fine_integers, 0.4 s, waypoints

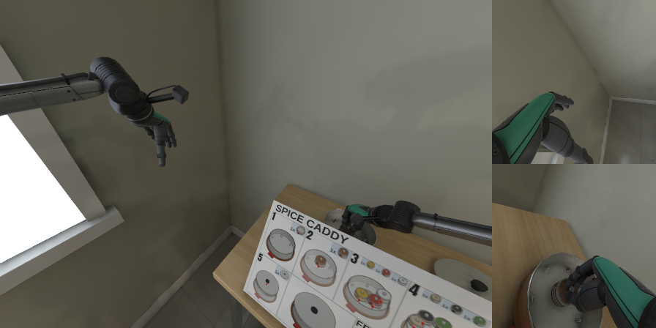R 436 -457 936, 4 -3 -100, 99 -10 5, 5, tips 16 35 124, 24 55 125, 6 56 126, -10 41 60, -21 40 54. L 554 150 1237, 0 0 -100, -100 0 0, 96, tips 15 12 123, 21 -106 124, 4 -106 125, -13 -107 122, -28 -104 102. Base. Camera 98 -13 1461, 84 -13 -53, -15 -99 0
43628,-45721,93559,22962,20708,192,488,1606,3549,12434,2439,5474,12533,648,5600,12586,-985,4146,6011,-2110,4011,5437,55359,15036,123737,22209,-22210,-2,9600,1507,1201,12308,2107,-10566,12423,400,-10619,12530,-1252,-10689,12154,-2812,-10438,10222,0,0,0

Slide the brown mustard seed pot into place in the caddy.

43611,-45735,93502,22965,20711,188,1553,1619,2980,12438,2454,5952,12546,644,6076,12595,-1002,4116,6039,-2067,4010,5421,55378,15024,123730,22204,-22214,-1,9600,1507,1201,12308,2107,-10566,12423,400,-10619,12530,-1252,-10691,12154,-2812,-10438,10222,11,4,3
